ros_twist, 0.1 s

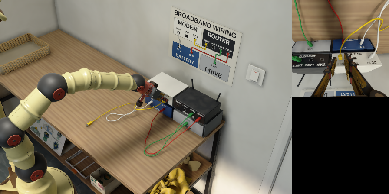R 748 166 140, 65 22 -72, -33 94 -1, 27. Camera 24 -1048 1277, 36 69 -62, 89 -45 0

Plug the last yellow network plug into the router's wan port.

twist: {linear: {x: -0.071, y: -0.024, z: 0.088}, angular: {x: 0.00, y: 0.00, z: 0.18}}
gripper: {position: 0.027}
